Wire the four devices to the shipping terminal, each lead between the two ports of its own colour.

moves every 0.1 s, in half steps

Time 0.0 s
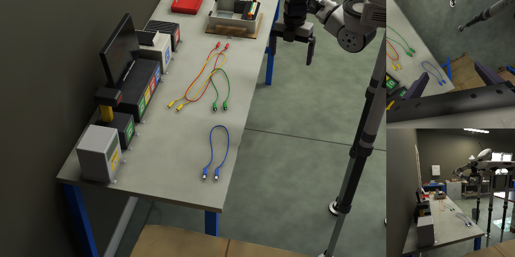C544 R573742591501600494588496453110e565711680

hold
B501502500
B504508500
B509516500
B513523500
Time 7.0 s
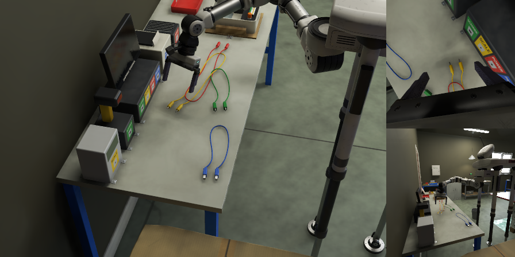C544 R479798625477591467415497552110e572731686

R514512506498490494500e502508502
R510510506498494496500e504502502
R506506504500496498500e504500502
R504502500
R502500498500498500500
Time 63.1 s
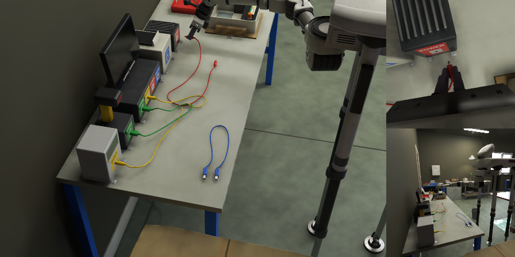C544 R486815733459591510523500597012e592752691

R482496484500498500500
R474496478
R474496478
R476498488
R478500498
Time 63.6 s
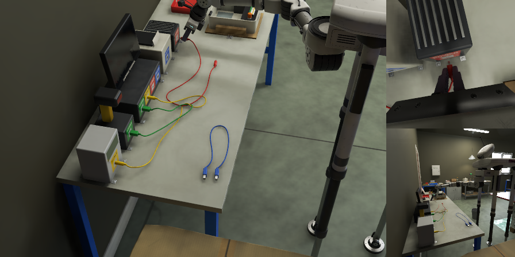C544 R479814729459591509522500597012e587752691

R476500504
R474500506
R472500506
R472502506e466496492
R482502504
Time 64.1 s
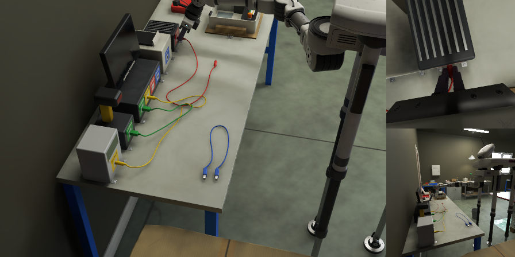C544 R475815730461592509522500598012e580752689

R492502502
R498502500
R502502498
R502502498
hold
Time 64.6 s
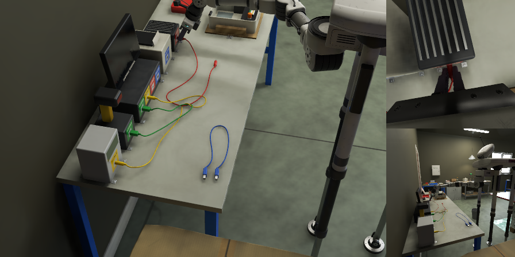C544 R475815730459591510523500597012e582752690

hold
R502502498498498498513
hold
hold
R502502498500500500500
hold
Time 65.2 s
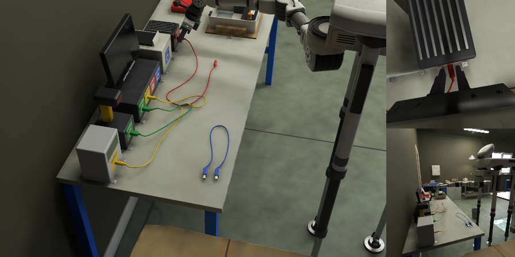C544 R476815730459591509522500598025e582752690

hold
hold
hold
R510478498
R520458494500502500500
R534450484500516500500
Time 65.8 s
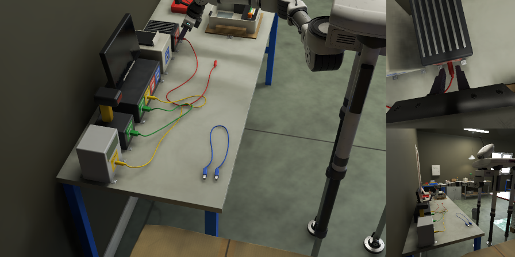C544 R478811729459591509523500597025e585750691

R544458472500532498500e554454510
R546474466498546498500e552450506
R546488462498552500500
R544498460498556500500
R544500460498556498500
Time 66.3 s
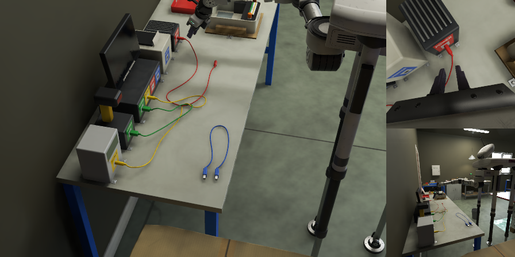C544 R490804720466591525559500580025e597739692

R544504458498556498500
R546506458498556498500e510478500
R546512458498556500500e502480498
R546516458498556500500
R546520456498556498500
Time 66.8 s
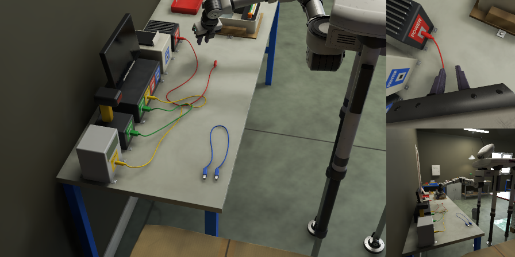C544 R502806709483591537591500541025e600734692

R546522456498556498500
R546524456498554500500e492506502
R546524458498552500500e492506500
R536520466498542498500
R524514476498530498500
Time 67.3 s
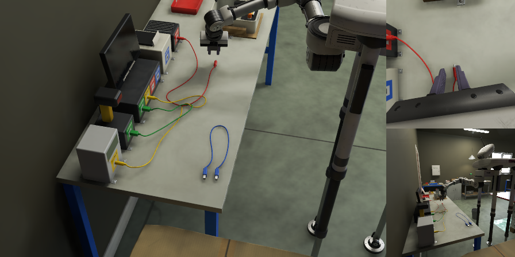C544 R514812698502592540600500495025e598736692

R514508486500516500500
R506502494500506500500
hold
R498500502
R498504502
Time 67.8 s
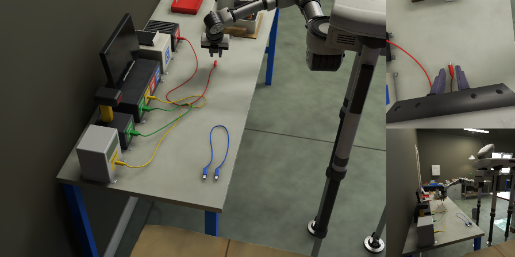C544 R515813697505592540599500488025e598737692

R498522500498500500500
R498544500
R498554500
R498548500e494522502
R500528500
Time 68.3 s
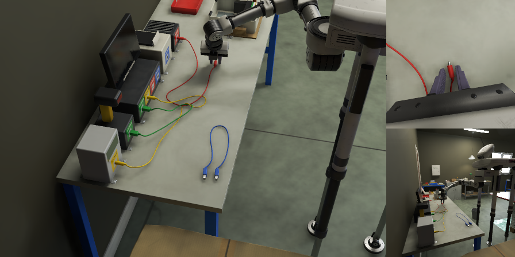C544 R515823697505592539599500488025e596743692

hold
R500502500
R500502500498500500476
hold
hold
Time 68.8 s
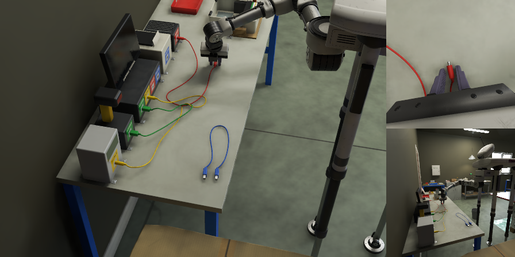C544 R515824697505592538599500488025e596743692

hold
hold
hold
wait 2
R498480500
R494458494500496500500
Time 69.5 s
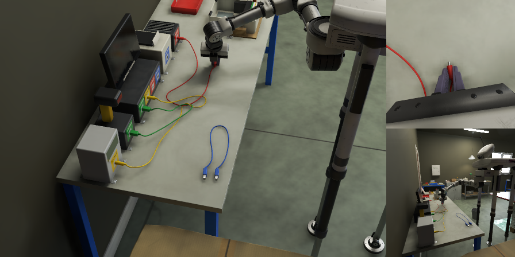C544 R515823696505592538599500488012e596743692

R478446478500480500500e494464498
R458448458500464502500
R444458444500454502500
R438470440500448500500
R434478438500446500500e462486494
